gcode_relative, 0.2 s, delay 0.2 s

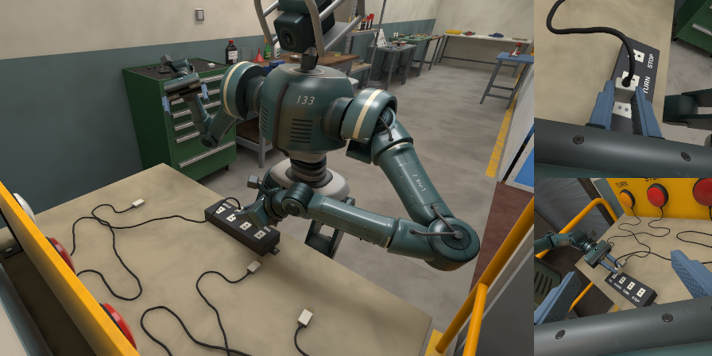R 241 -273 325, 53 80 -30, 75 -60 -28, 110. L 298 9 101, 2 -79 -61, -99 -10 10, 21. Base. Camera 753 439 611, -67 -52 -53, -63 77 4

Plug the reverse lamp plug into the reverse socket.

T2 G91 G1 X-4.7 Y1.6 Z-6.0 A-1.9 B-1.6 C-1.0 S0.0
